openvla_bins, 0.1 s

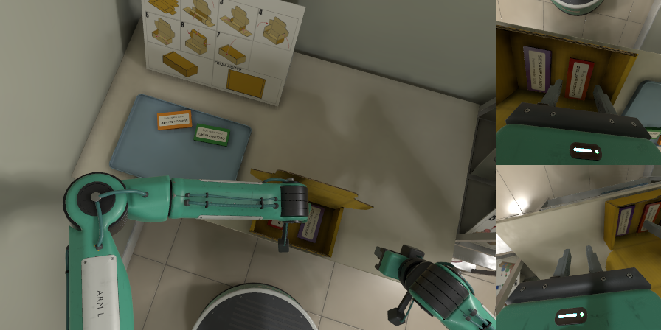R 327 211 811, -3 -4 100, -95 -31 -4, 30. L 91 122 926, 0 21 98, -95 -30 6, 63. Base. Camera 1798, 1 -22 -98

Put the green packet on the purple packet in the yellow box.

128 128 128 128 128 128 70 124 125 119 128 130 138 146 128 128 128
